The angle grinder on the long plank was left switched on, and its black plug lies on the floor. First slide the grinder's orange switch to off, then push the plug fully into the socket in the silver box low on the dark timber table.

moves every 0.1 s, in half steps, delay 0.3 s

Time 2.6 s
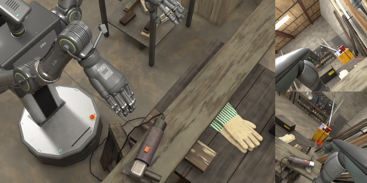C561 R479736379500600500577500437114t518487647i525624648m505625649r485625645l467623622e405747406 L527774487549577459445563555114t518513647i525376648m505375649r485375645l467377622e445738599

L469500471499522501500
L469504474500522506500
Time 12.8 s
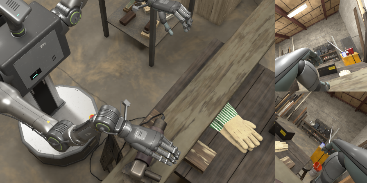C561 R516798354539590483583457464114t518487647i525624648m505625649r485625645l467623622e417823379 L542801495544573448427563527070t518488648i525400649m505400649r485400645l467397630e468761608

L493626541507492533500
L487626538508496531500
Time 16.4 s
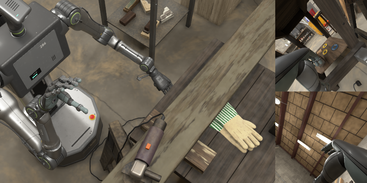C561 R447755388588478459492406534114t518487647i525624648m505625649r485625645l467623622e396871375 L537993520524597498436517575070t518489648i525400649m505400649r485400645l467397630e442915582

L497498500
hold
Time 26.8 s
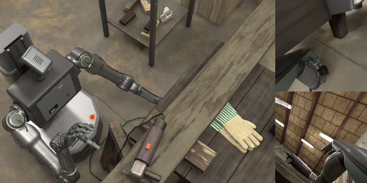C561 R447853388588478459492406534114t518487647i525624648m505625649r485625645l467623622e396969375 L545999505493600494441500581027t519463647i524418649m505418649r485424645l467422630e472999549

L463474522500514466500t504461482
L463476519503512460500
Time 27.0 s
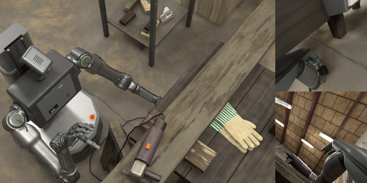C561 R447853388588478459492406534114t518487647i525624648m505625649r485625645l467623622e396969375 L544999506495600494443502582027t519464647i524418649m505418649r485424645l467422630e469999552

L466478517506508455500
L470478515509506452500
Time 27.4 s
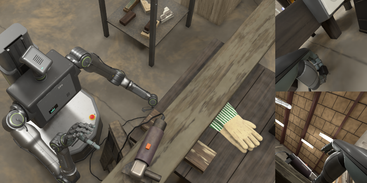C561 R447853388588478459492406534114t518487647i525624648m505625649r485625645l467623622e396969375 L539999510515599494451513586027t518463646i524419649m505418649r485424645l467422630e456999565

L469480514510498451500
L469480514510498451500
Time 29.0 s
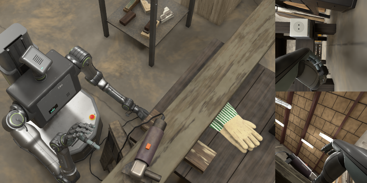C561 R447853388588478459492406534114t518487647i525624648m505625649r485625645l467623622e396969375 L527999515584552511470529591027t518464647i524419649m505419649r485424645l467422630e415999571

L473466493515514455500
R497498500 L475468494516516456500
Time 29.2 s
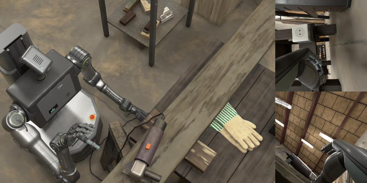C561 R447853388588478459492406534114t518487647i525624648m505625649r485625645l467623622e396969375 L525999515589543511474529592027t518464647i524419649m505419649r485424645l467422630e412999570

L475470494517520458500
L476470496516522459500
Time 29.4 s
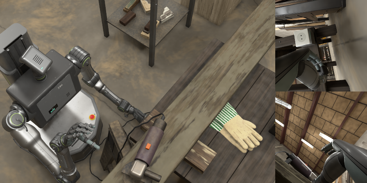C561 R447853388588478459492406534114t518487647i525624648m505625649r485625645l467623622e396969375 L522999514596528510483528594027t518464647i526419649m505419649r485424645l467422630e410999569

L476472496516524459500
L476472493515526461500
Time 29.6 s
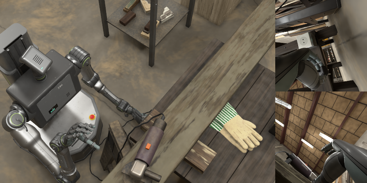C561 R447853388588478459492406534114t518487647i525624648m505625649r485625645l467623622e396969375 L520999513599515506490525596027t518464647i526419649m505419649r485424645l467422630e409999569

L472472486513528462500t503465486
L468470478512532463500
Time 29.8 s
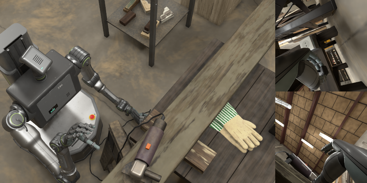C561 R447853388588478459492406534114t518487647i525624648m505625649r485625645l467623622e396969375 L518999513600504500499521598027t518464647i526419649m505419649r485424645l467422630e409999569

L461472468509534463500
L458472460507536465500
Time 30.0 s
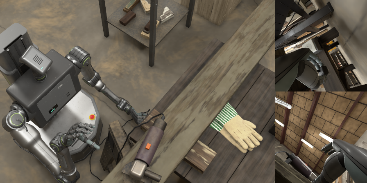C561 R447853388588478459492406534114t518487647i525624648m505625649r485625645l467623622e396969375 L516999512600496495505518598027t518464647i526419649m505419649r485424645l467422630e411999569

L455474454505536468500
L454472453503538469500
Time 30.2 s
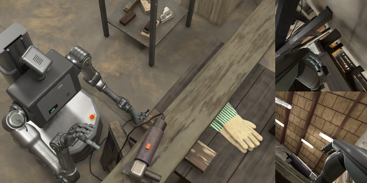C561 R447853388588478459492406534114t518487647i525624648m505625649r485625645l467623622e396969375 L513999509597484484518513598028t518465647i526419649m505419649r485424645l467422630e412999570

L455472451502538467500
L457474453500538469500
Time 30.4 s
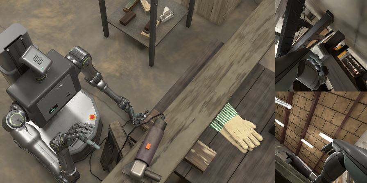C561 R447853388588478459492406534114t518487647i525624648m505625649r485625645l467623622e396969375 L510999507594477477526509596028t518465647i526420649m505419649r485424645l467422630e414999570

L458478451499536473500
L459480450497534477500
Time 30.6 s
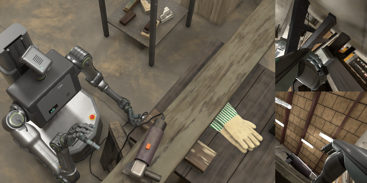C561 R447853388588478459492406534114t518487647i525624648m505625649r485625645l467623622e396969375 L506999502589469467536506593028t518465647i526420649m505419649r485424645l467422630e416999569

L462484450497528483500
L467488452497522489500
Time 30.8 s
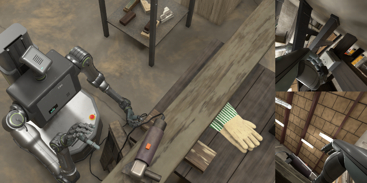C561 R447853388588478459492406534114t518487647i525624648m505625649r485625645l467623622e396969375 L501999497580460456548501588028t518465647i526420649m505419649r485424645l467422630e419999567

L475492460496516493500
L482496470496512496500
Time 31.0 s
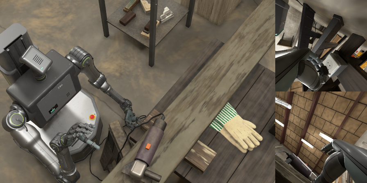C561 R447853388588478459492406534114t518487647i525624648m505625649r485625645l467623622e396969375 L497999493574455449556499583028t518465647i526420649m505419649r485424645l467422630e421999566

L490498482
hold
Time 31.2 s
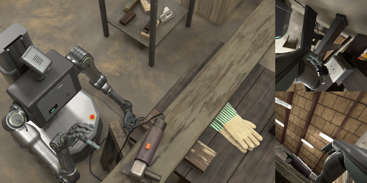C561 R447853388588478459492406534114t518487647i525624648m505625649r485625645l467623622e396969375 L495999490570453446560498580028t518465647i526420649m505419649r485424645l467422630e423999563

hold
hold
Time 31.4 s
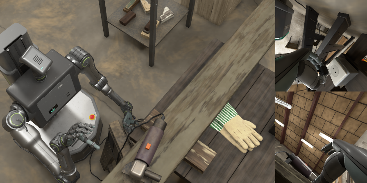C561 R447853388588478459492406534114t518487647i525624648m505625649r485625645l467623622e396969375 L493999486567451444563498577028t518465647i526420649m505419649r485424645l467422630e424999561

hold
hold
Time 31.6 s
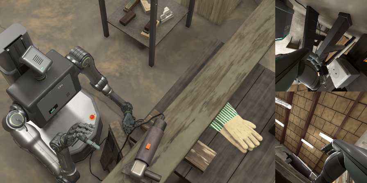C561 R447853388588478459492406534114t518487647i525624648m505625649r485625645l467623622e396969375 L492999486566451444564498577028t518465647i526420649m505419649r485424645l467422630e425999560

hold
L501498499
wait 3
L511500494
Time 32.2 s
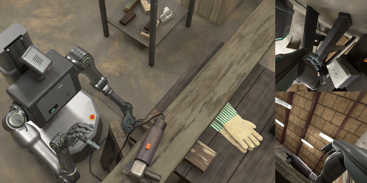C561 R447853388588478459492406534114t518487647i525624648m505625649r485625645l467623622e396969375 L492999486566451444564498577028t518465647i526420649m505419649r485424645l467422630e425999560

L521502487499500501500
L530504482
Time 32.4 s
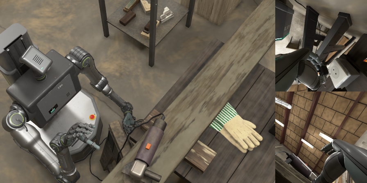C561 R447853388588478459492406534114t518487647i525624648m505625649r485625645l467623622e396969375 L492999485566451444564498577028t518465647i526420649m505419649r485424645l467422630e425999560

L527502482
L523498483
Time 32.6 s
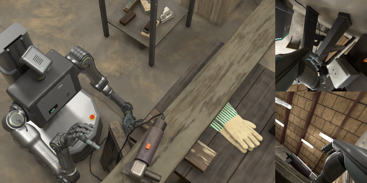C561 R447853388588478459492406534114t518487647i525624648m505625649r485625645l467623622e396969375 L493999485566451444564498577028t518465647i526420649m505419649r485424645l467422630e425999560

L516492485
L511488483
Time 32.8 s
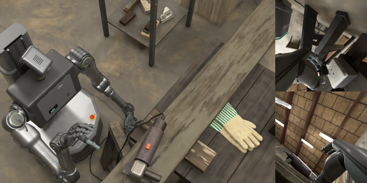C561 R447853388588478459492406534114t518487647i525624648m505625649r485625645l467623622e396969375 L496999484567451444564499577028t518465647i526420649m505419649r485424645l467422630e428999557

L509488483
L509492486
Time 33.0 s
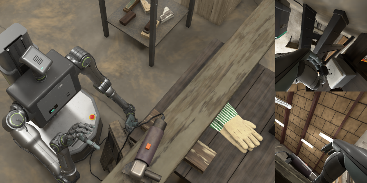C561 R447853388588478459492406534114t518487647i525624648m505625649r485625645l467623622e396969375 L497999482567451444564499577028t518465647i526420649m505419649r485424645l467422630e431999555

L509496489
L510498493
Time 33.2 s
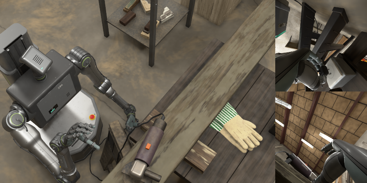C561 R447853388588478459492406534114t518487647i525624648m505625649r485625645l467623622e396969375 L498999481567451444564499577028t518465647i526420649m505419649r485424645l467422630e431999555

L509500494
L509498494
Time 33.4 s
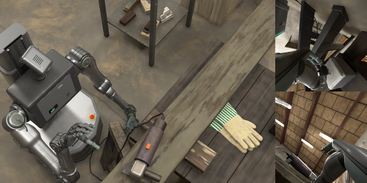C561 R447853388588478459492406534114t518487647i525624648m505625649r485625645l467623622e396969375 L499999480567451444564499577027t518465647i526420649m505419649r485424645l467422630e432999554

L507498496
hold
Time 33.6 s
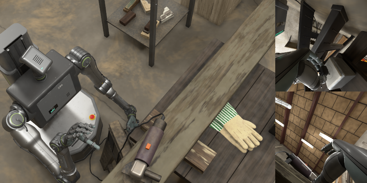C561 R447853388588478459492406534114t518487647i525624648m505625649r485625645l467623622e396969375 L500999480567451444564499577027t518465647i526420649m505419649r485424645l467422630e432999553

L506496497500500500500
hold
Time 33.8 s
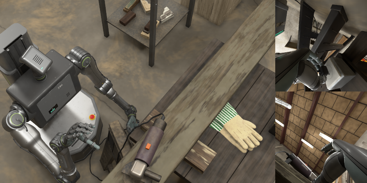C561 R447853388588478459492406534114t518487647i525624648m505625649r485625645l467623622e396969375 L500999479567451444564499577027t518465647i526420649m505419649r485424645l467422630e433999553

Lt504464485i498525491m501515494
L509496494
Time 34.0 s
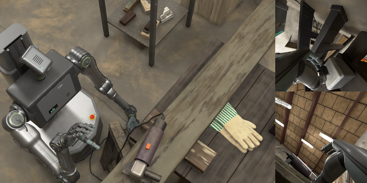C561 R447853388588478459492406534114t518487647i525624648m505625649r485625645l467623622e396969375 L500999479567451444564499577027t518465647i525420649m505419649r485424645l467422630e433999553

L511496492
L516496487t505463484i500526491
L520494486
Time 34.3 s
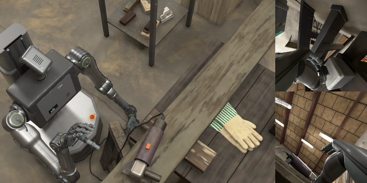C561 R447853388588478459492406534114t518487647i525624648m505625649r485625645l467623622e396969375 L500999479566451444564499577027t518465647i525420649m505419649r485424645l467422630e434999552

L520496486
L521496485
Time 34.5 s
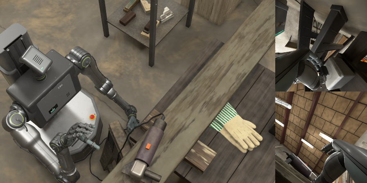C561 R447853388588478459492406534114t518487647i525624648m505625649r485625645l467623622e396969375 L500999479567451444564499577027t517465647i524420649m505419648r485424645l467422630e434999552

L526494480
L527494479t507459481i500525492m501513496
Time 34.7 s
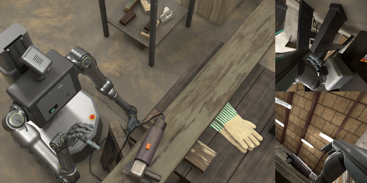C561 R447853388588478459492406534114t518487647i525624648m505625649r485625645l467623622e396969375 L501999478566451444564499577027t517465647i524420649m505419648r485424645l467422630e435999551

L529494478
L523494483
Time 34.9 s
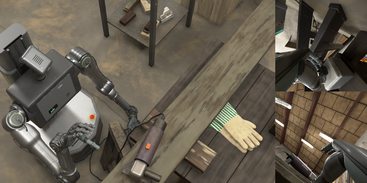C561 R446853388588478459492406534114t518487647i525624648m505625649r485625645l467623622e396969375 L502999478566451444564499576027t517464647i524419649m505419648r485424645l467422630e436999550

hold
hold
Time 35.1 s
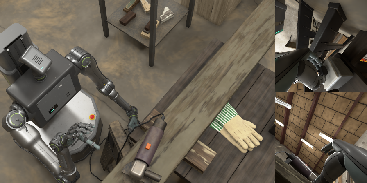C561 R446853388588478459492406534114t518487647i525624648m505625649r485625645l467623622e396969375 L503999477566451444565500576027t516464647i524419649m504418648r485424645l467422630e438999549

hold
R499498501 L514494489
